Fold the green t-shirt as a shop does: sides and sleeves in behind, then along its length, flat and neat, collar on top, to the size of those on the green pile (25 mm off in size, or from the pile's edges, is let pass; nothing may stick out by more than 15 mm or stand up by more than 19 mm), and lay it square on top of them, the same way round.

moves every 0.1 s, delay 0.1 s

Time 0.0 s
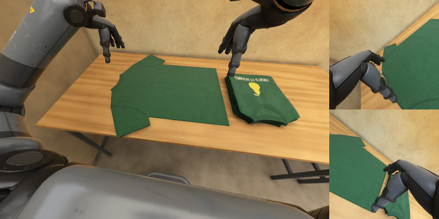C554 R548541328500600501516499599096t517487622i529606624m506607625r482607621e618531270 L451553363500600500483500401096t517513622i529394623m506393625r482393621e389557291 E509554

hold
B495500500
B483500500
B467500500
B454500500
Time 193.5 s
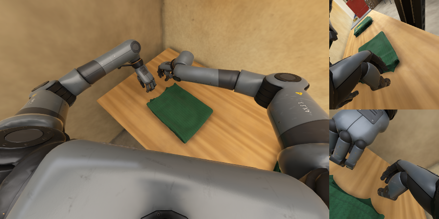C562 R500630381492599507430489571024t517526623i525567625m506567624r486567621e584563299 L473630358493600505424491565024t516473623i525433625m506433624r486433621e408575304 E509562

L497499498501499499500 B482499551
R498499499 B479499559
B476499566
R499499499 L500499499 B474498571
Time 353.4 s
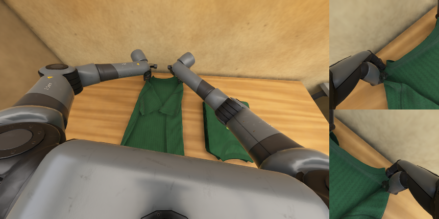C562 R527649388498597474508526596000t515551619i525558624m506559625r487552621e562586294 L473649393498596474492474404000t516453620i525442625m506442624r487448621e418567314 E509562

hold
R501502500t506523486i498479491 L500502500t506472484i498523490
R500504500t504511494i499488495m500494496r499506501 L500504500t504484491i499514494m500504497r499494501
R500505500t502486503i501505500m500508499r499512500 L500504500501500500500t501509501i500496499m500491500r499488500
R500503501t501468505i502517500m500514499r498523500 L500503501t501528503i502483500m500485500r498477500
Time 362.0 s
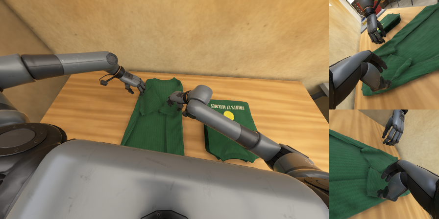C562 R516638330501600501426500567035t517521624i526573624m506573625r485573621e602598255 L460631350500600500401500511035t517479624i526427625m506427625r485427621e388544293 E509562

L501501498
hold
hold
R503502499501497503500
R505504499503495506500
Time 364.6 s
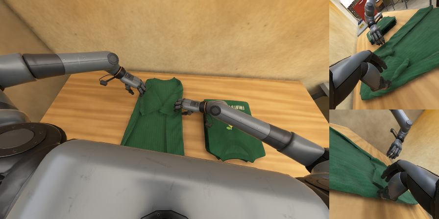C562 R525646327461591516416458534035t517521624i526573624m506573625r485573621e618582249 L460631349500600500401500516035t517479624i526427625m506427625r485427621e389543294 E509562

R497504498
R496504498
R496504499
R497504500
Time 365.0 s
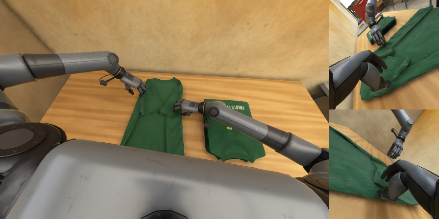C562 R523647326461591515416458534035t517521624i526573624m506573625r485573621e618583249 L460631349500600500401500516035t517479624i526427625m506427625r485427621e388543294 E509562

R497503500
R496503501
R496502501
R496502501
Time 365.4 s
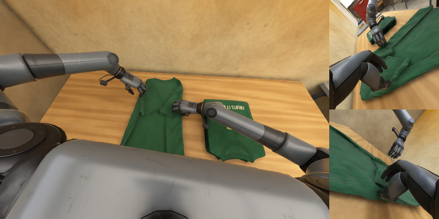C562 R522649327461591515416458534035t517521624i526573624m506573625r485573621e616584250 L460631349500600500401500516035t517479624i526427625m506427625r485427621e388543294 E509562

R497501502
R498501501
R499500500
hold
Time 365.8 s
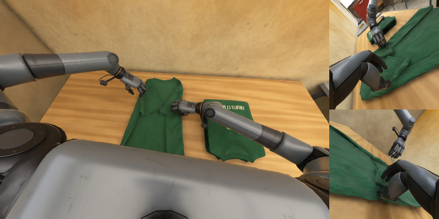C562 R521649327461591515416458534035t517521624i526573624m506573625r485573621e616585251 L460631349500600500401500516035t517479624i526427625m506427625r485427621e388543294 E509562

hold
R500500500t500505500i500499501m500497500r500498500
R499501501t500507500i500497501m500495500r500495500
R498501501i500496500m500495500
R498501501t500505500i499494500m500495500r500496500
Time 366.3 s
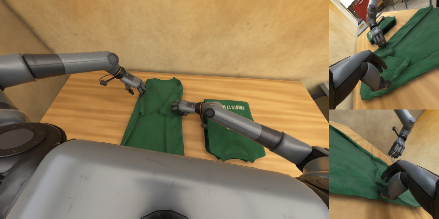C562 R520650327461591515416458534028t517526624i526571625m506569625r485570621e615585251 L460631349500600500401500516035t517479624i526427625m506427625r485427621e388543294 E509562

R498501501t500504500i499494500m500495500r500496500
R498501500t500505500i499495500m500495500r500496500
R498501500t500505500i499494500m500495500r500496500
Rt500505500i499494500m500495500r500496500
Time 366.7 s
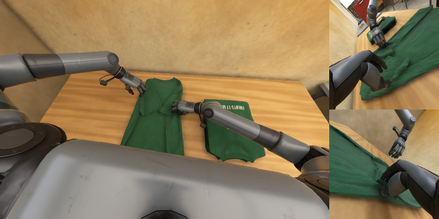C562 R519650328461591515416458534016t517531624i525564625m506563625r486565621e615586252 L460631349500600500401500516035t517479624i526427625m506427625r485427621e388543294 E509562

R499501501t500505500i499494500m500495500r500496500
R498501501t500505500i499493500m500495500r500496500
Rt500506500i499493500m500495500r500496500
Rt500506500i499493500m500494500r500496500
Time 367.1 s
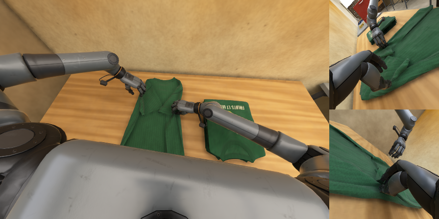C562 R519650328461591515416458534004t517536624i524557625m506557625r486560621e614587252 L460631349500600500401500516035t517479624i526427625m506427625r485427621e388543294 E509562

Rt500507500i499492499m500494500r500495500
Rt500509499m500493499r500495500
Rt500506498i500495498r500495500
Rt503523492i499488495m500493496r501492500
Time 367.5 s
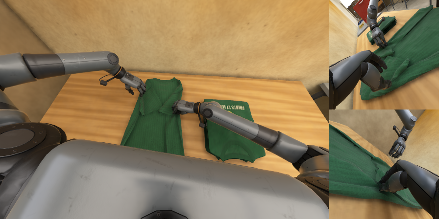C562 R519650328461591515416458534000t516536626i524551625m506553626r487554621e614587252 L460631349500600500401500516035t517479624i526427625m506427625r485427621e388543294 E509562

Rt505539483i498480491m500489494
Rt508550474i498475487m500486492
hold
hold
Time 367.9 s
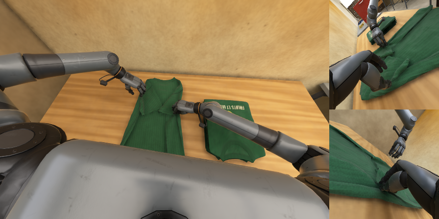C562 R519650328461591515416458534000t514539625i524549624m506552625r487547621e614587252 L460631349500600500401500516035t517479624i526427625m506427625r485427621e388543294 E509562

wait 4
R500497500
R500493500
R500491501500500499500
R499492501
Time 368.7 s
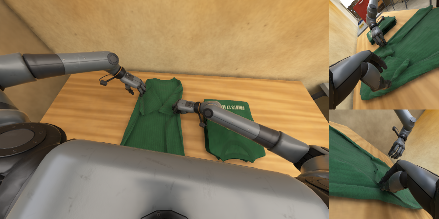C562 R519649328461591515416458534000t514539625i524549625m506552625r487547621e615586252 L460631349500600500401500516035t517479624i526427625m506427625r485427621e388543294 E509562

R499492500500500499500
R500492500500500498500
R500491501
R499491501499500499500
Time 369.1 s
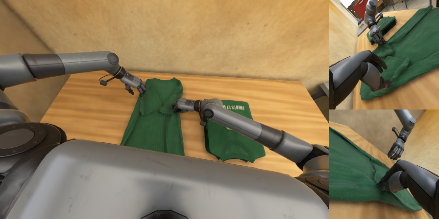C562 R519645328464592515415460534000t514539625i524549625m506552625r487547621e615585252 L460631349500600500401500516035t517479624i526427625m506427625r485427621e388543294 E509562

R499492501499500499500
R499492501500500499500
hold
hold
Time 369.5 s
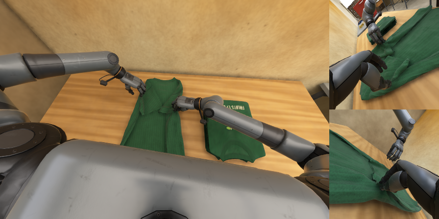C562 R518641328465592515414462534000t514539625i524549625m506552625r487547621e616584253 L460631349500600500401500516035t517479624i526427625m506427625r485427621e388543294 E509562

hold
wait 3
R504504499
R508508498
R509509498
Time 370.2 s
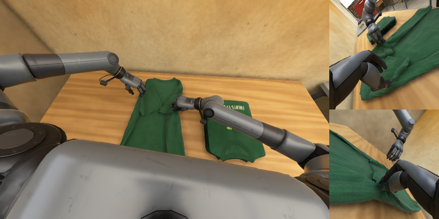C562 R519642328465592515414462534000t514539625i524549625m506552625r487547621e616584252 L460631349500600500401500516035t517479624i526427625m506427625r485427621e389543294 E509562

R508508498499500499500
R507508498
R507507498
R507507498
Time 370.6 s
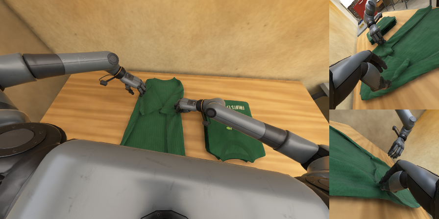C562 R522646327465593514414463535000t514540625i524549625m506552625r487547621e617583251 L460631349500600500401500516035t517479624i526427625m506427625r485427621e388543294 E509562

R506506498500501500500
R505505498
R505505499
R505505499
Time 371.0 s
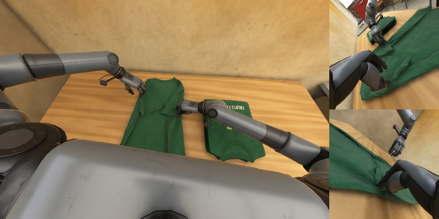C562 R525649327466593514414463535000t514540625i524549625m506552625r487547621e617583250 L460631349500600500401500516035t517479624i526427625m506427625r485427621e388543294 E509562

R504504499
hold
hold
hold
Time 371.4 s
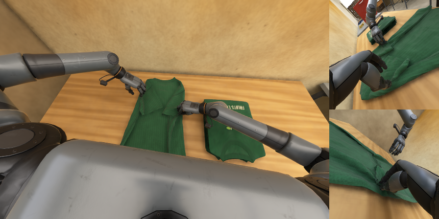C562 R527650326466593514414463535000t514540625i524549625m506552625r487547621e618583249 L460631349500600500401500516035t517479624i526427625m506427625r485427621e388543294 E509562

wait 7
Rt508542478i498478489m500488494r500502500
R500499500499500499500t505521490i500497498m500500497r499509501
R500499500499499498500t503493498i501516501m500514499r498519501
R500498500t502480499i502523500m500520500r498521500
R500498500499500499500t503477500i502522499m500518500r499514500
